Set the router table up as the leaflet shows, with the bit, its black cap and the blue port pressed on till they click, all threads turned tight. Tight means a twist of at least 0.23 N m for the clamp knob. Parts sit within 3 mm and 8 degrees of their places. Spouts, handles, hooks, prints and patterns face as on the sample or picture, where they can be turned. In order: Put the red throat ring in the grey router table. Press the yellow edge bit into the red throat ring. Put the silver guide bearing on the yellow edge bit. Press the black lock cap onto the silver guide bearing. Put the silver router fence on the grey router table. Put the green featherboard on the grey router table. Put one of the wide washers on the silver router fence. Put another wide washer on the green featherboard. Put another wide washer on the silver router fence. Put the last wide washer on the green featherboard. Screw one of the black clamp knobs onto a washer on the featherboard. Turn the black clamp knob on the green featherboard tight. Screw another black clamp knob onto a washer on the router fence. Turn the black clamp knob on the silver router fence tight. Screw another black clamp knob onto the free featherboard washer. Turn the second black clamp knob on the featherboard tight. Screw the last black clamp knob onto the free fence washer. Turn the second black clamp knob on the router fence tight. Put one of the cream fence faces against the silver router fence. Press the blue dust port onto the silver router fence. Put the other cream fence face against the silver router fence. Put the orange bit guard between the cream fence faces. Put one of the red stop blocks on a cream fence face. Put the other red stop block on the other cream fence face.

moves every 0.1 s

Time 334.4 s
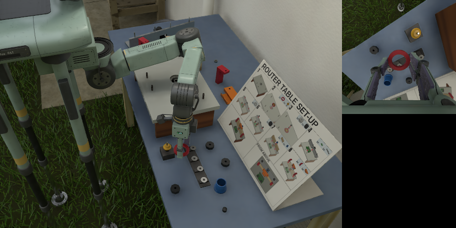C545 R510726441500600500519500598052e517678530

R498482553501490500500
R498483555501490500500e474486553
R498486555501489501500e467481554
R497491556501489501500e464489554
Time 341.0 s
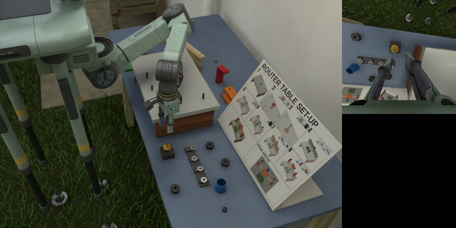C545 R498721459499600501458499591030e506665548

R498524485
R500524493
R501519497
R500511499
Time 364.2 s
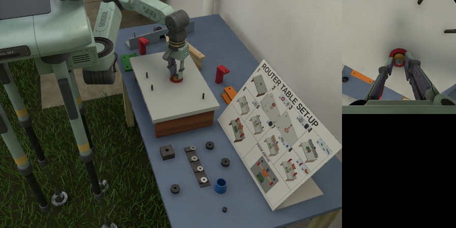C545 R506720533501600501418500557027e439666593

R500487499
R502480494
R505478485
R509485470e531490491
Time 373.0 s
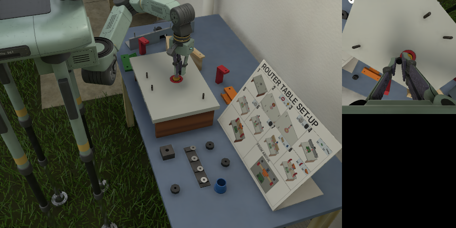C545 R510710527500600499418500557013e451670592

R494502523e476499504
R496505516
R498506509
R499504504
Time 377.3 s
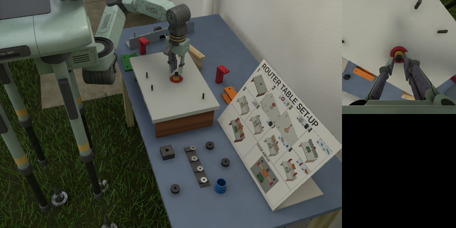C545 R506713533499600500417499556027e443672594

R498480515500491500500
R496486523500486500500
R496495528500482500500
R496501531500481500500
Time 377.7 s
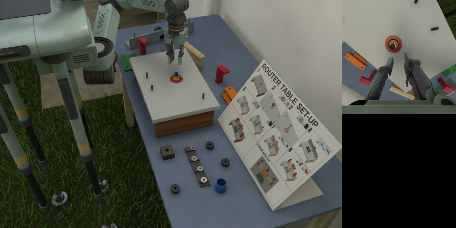C545 R505708543499600500407500537027e435670594

R496503532500480500500
R495503531500480500500
R495503531501480500500
R495503532501480500500
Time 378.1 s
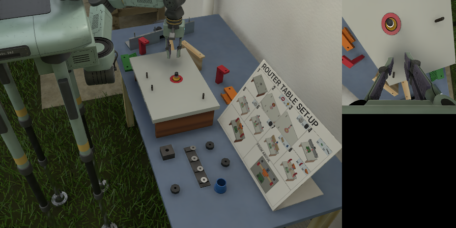C545 R503710557500600500400500508027e425671595

R496503531500481500500
R496503531500481499500e481497496
R495503531501480500500e481496496
R495503531501480500500
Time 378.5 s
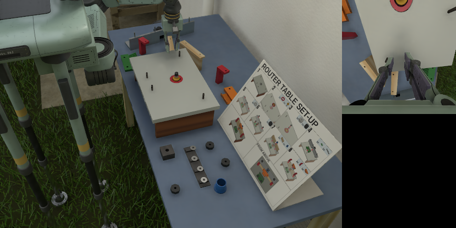C545 R501711569500600500402500483027e417671593

R496504531501480500500
R496505532501480500500
R495505531500480500500
R495505530500481500500
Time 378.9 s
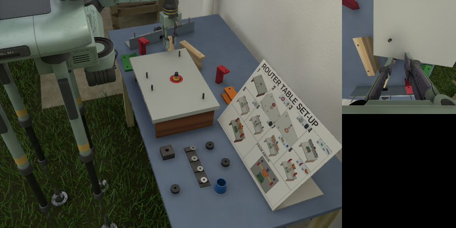C545 R499713582500600500411500455027e412671592

R495506532501481500500
R496506532501481500500
R496506531501480499500
R495507531501480499500
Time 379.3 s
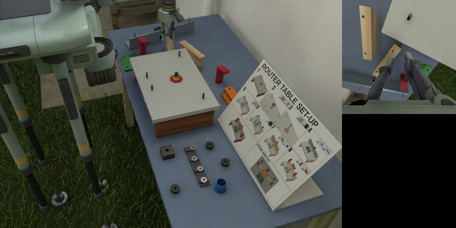C545 R497716597500600500431500428027e409671592

R495507530500481500500
R496506531500481500500
R496506531501480500500
R495506531501480500500
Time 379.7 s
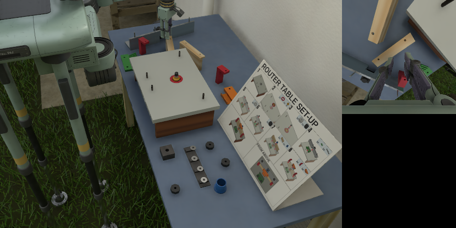C545 R495719610500600500454500411027e408672592

R495507531500480500500
R496507531500481500500
R496507531501481500500
R496506531501481500500
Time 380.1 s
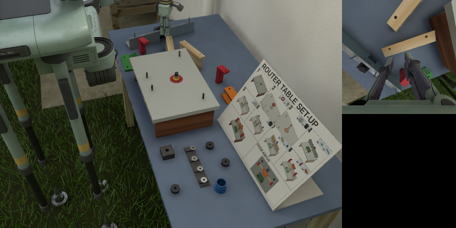C545 R493722624500600500481500402027e409672592

R495506531501480500500
R495507531501480500500
R496507530501481500500
R496506530500481500500
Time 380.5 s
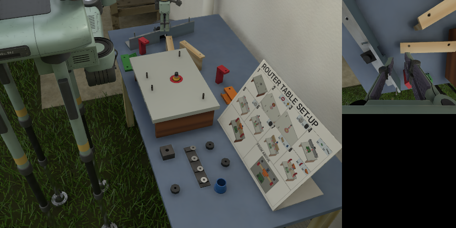C545 R491724635500600500507500400027e412673593

R495506530500481500500
R496506529501482500500
R496506526501484500500
R497507523501486500500
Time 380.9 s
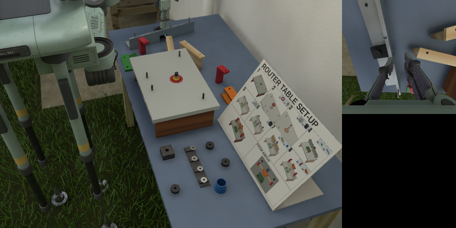C545 R489727649499600500535500407027e417675595

R497508519501488500500
R498508514501491500500
R498509511501493500500
R499508507500496500500
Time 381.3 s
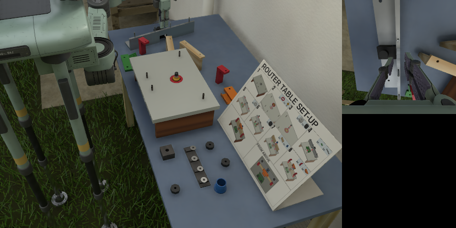C545 R488731655499600500547500412027e420677596

R500506503500498499500
R500503501
hold
R500500500
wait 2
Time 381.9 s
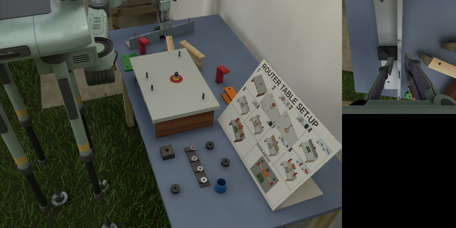C545 R488732655500600500548500412027e420678596

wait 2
R500503500
R501508500
R501513500
R500517499
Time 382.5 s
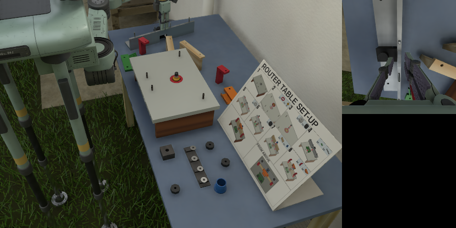C545 R489735655500600500548500412027e420680596

R500516500
R500514500500500501500
R500510500
R500508500
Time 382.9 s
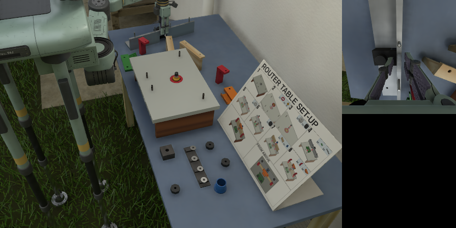C545 R489741655499600500548500412027e420682597

R500505500
R500503500
hold
hold
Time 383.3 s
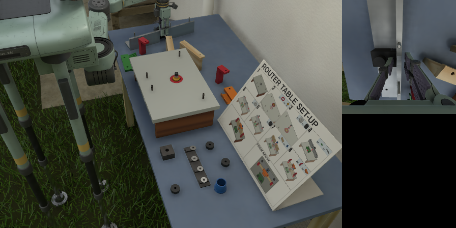C545 R489743655499600500548500412027e420683597

R500499500500500500473
hold
hold
hold
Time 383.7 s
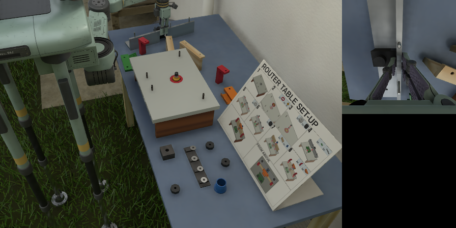C545 R489742655499600500548500412011e420683597

hold
hold
hold
hold
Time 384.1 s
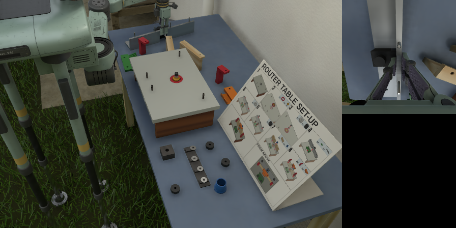C545 R489742655499600500548500412011e420683597

hold
hold
R500494500
R500487499
R501474496500502500500
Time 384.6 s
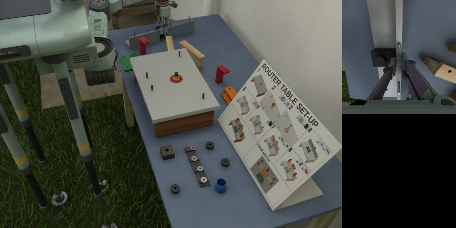C545 R489741655499600499548500412011e420682597

R502463492501504500500
R503452485501506500500
R503448478501509500500
R505453469501513500500
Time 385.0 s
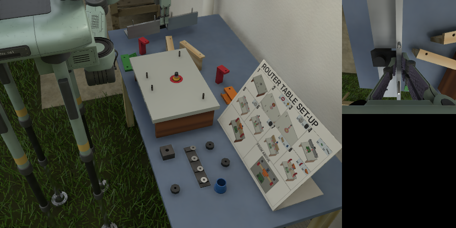C545 R490721647500600500537500407011e418673595

R507462462500516500500
R508472457500517500500
R507480455500518500500
R507485454500519501500
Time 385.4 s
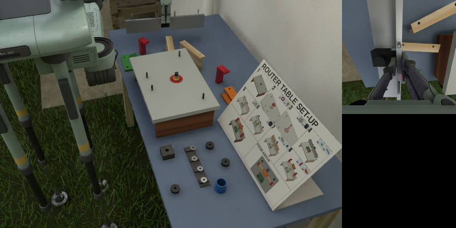C545 R493710629500600500512500401011e413666591

R508486453500520500500
R508487454500519500500
R508487453500519500500
R509487453500519500500
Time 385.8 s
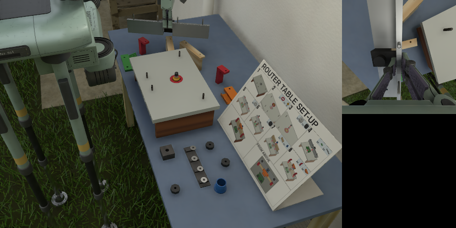C545 R496706612500600500487500401011e410664590

R509486453500519500500
R508487454500519500500
R508488454500519500500
R508490454500519500500
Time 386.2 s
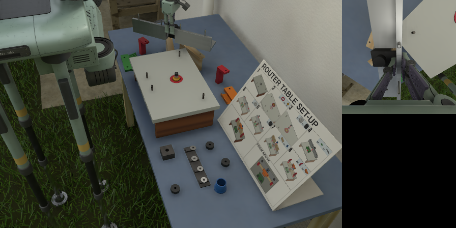C545 R500702592500600501459500409011e412662589

R508491454500519500500
R508492454499519499500
R509493453499519499500
R509494453500519500500
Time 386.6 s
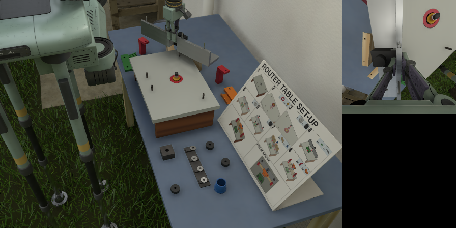C545 R503699569500600500432500427011e417661590

R509494454500519500500
R508494454500519499500
R507494455500519499500e523493499
R507494458500517500500e523492498
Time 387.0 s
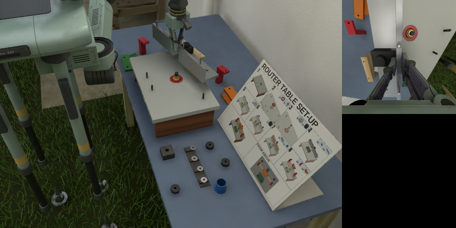C545 R507697550499600500414500449011e427658590

R507495463500515500500e523494498
R506498468500513499500e521497498
R505501475500511499500e516497498
R503504481500508499500
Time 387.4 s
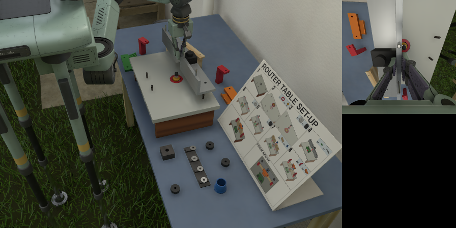C545 R509698537499600500406500466011e437656589

R502506486500505499500
R501505492500503499500
R501503497
hold
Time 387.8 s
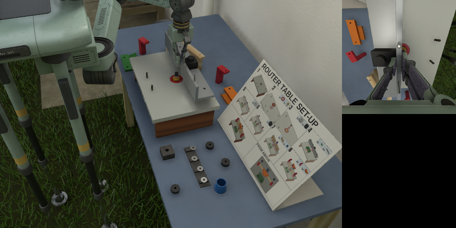C545 R510701534500600500405500470011e440657589

R500499500
hold
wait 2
R500498500
R499500499502501498500
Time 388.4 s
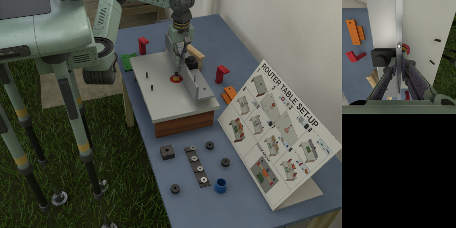C545 R510701534500600500405500469011e440657589

R499502498
R499502498502500498500
R500503499
R500503500
